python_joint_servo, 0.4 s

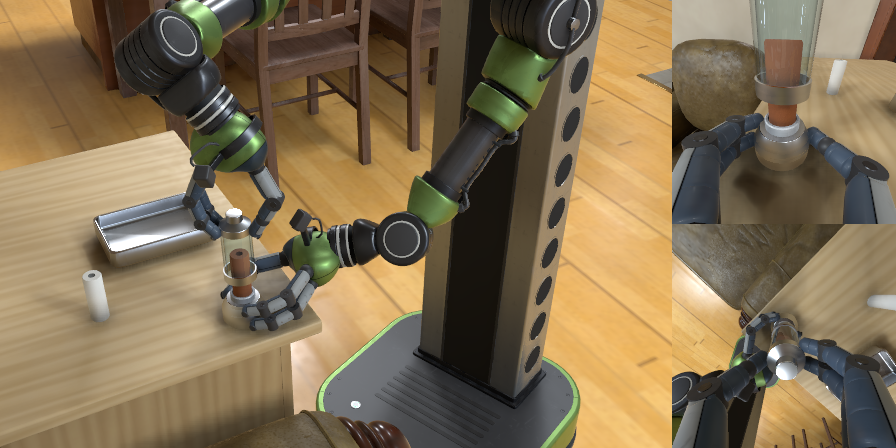R joints -17 25 67 40 -99 82, 561 1 149, 0 1 -100, 49 -87 -1, 32, tips 0 -24 144, 12 24 146, -12 26 146. L joints -19 10 32 127 -47 -52, 558 -1 20, 94 -24 -23, -27 -96 -7, 47, tips 0 32 145, 12 -30 146, -12 -35 145. Torso joints 828. Base. Camera 1147 661 751, -63 -53 -57, -64 77 -1
right.servo_j([-0.301, 0.440, 1.170, 0.695, -1.736, 1.428])
right.gripper.move(0.032)
right.move_thumb(0.000, -0.024, 0.144)
right.move_index(0.012, 0.024, 0.146)
right.move_middle(-0.012, 0.026, 0.146)
left.servo_j([-0.336, 0.173, 0.555, 2.223, -0.815, -0.903])
left.gripper.move(0.047)
left.move_thumb(0.000, 0.032, 0.145)
left.move_index(0.012, -0.030, 0.146)
left.move_middle(-0.012, -0.035, 0.145)
torso.move(0.828)
base.move(0.000, 0.000, 0.000)

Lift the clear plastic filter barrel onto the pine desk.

right.servo_j([-0.269, 0.369, 1.431, 0.703, -1.678, 1.794])
right.gripper.move(0.018)
right.move_thumb(0.000, -0.011, 0.140)
right.move_index(0.012, 0.014, 0.143)
right.move_middle(-0.012, 0.013, 0.143)
left.servo_j([-0.335, 0.175, 0.551, 2.224, -0.817, -0.905])
left.gripper.move(0.032)
left.move_thumb(0.000, -0.001, 0.134)
left.move_index(0.012, -0.002, 0.137)
left.move_middle(-0.012, -0.006, 0.137)
